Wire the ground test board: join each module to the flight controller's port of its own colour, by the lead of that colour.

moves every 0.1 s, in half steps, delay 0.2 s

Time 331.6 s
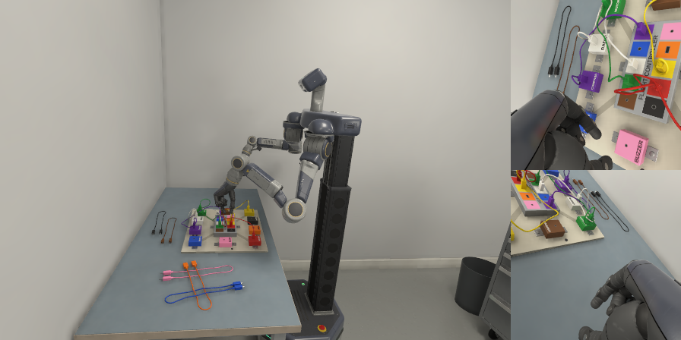C516 R483633678509599490426500433013t515527624i515567625m506544574r490540566l479539560e572588713 L475633531517594470580469449012t515472624i515434625m506457574r490460566l478461559e545616504

L506504380501536488500e512466454
L512498380506536491500e517462452
L518492383509534496500e520464457
L523488386512532501500e521466460
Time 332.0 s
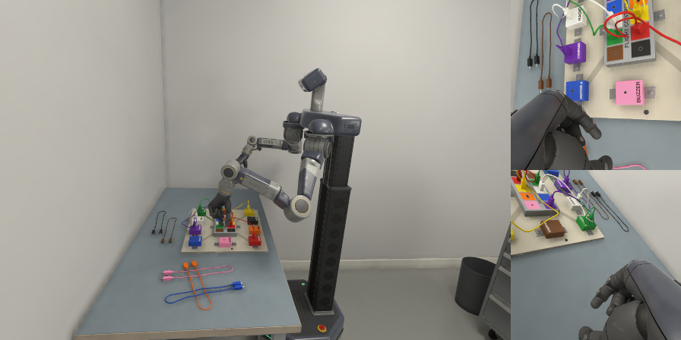C516 R483633678509599490426500433013t515527624i515567625m506544574r490540566l479539560e573588713 L475635504519592464560461430012t515472624i515434625m506457574r490460566l478461559e547609494

L526484393515530505500e523466462
L530480400516528510500e526466465
L534478409517524514500e527466469
L539476418519520516500e528468474
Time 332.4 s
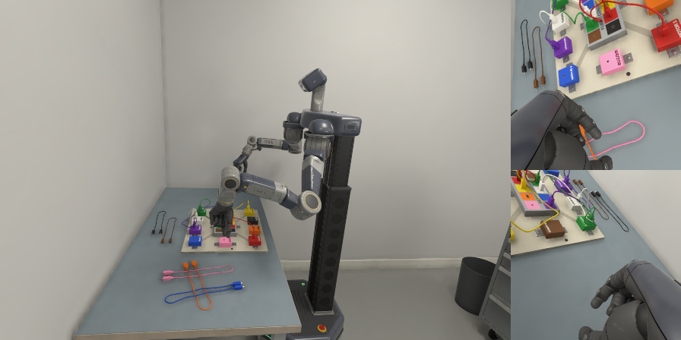C516 R483633678509599490426500433013t515527624i515567625m506544574r490540566l479539560e573589713 L479633482511595470544468416012t515472624i515434625m506457574r490460566l478461559e552601485

L538474429518516518500e526470475
L538474441516514518500e525474479
L533474452515512518500e520480486
L527478463513508517500e517484489
